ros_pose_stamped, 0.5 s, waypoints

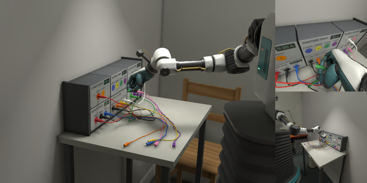R 471 -562 133, 40 31 -86, 48 -87 -9, 1, tips 18 35 107, 19 56 108, 6 45 63, -10 43 56, -22 42 51. Base. Camera 393 963 621, 3 -95 -30, -100 -4 2
pose: {position: {x: 0.4707, y: -0.5615, z: 0.1333}, orientation: {x: -0.938, y: -0.228, z: -0.238, w: 0.108}}
gripper: {position: 0.0005}
thumb: {thumb_x: 0.0180, thumb_y: 0.0348, thumb_z: 0.1067}
index: {index_x: 0.0195, index_y: 0.0558, index_z: 0.1084}
middle: {middle_x: 0.0062, middle_y: 0.0449, middle_z: 0.0626}
ring: {ring_x: -0.0099, ring_y: 0.0433, ring_z: 0.0559}
little: {little_x: -0.0219, little_y: 0.0420, little_z: 0.0507}
base: {forward: 0.0000, left: 0.0000, turn_left: 0.000}

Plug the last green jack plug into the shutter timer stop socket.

pose: {position: {x: 0.4669, y: -0.5967, z: 0.1433}, orientation: {x: -0.967, y: -0.041, z: -0.240, w: 0.080}}
gripper: {position: 0.0000}
thumb: {thumb_x: 0.0182, thumb_y: 0.0415, thumb_z: 0.1033}
index: {index_x: 0.0195, index_y: 0.0491, index_z: 0.1049}
ring: {ring_x: -0.0102, ring_y: 0.0428, ring_z: 0.0554}
little: {little_x: -0.0215, little_y: 0.0420, little_z: 0.0507}
base: {forward: 0.0006, left: -0.0002, turn_left: 0.001}
